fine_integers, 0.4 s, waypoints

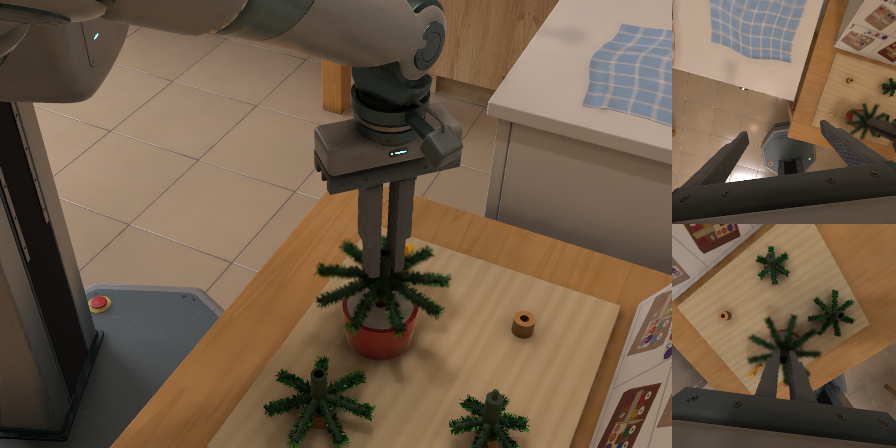R 488 -338 125, 0 0 -100, -92 -38 0, 15. L 581 -36 331, 0 0 -100, 0 -100 0, 128. Base. Camera 481 -978 726, -5 75 -65, 100 6 0
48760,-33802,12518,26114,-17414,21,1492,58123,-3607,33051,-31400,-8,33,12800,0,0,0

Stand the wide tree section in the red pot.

48686,-33838,12138,26101,-17405,0,19,58156,-3603,33022,-31388,-7,21,12800,0,-11,3
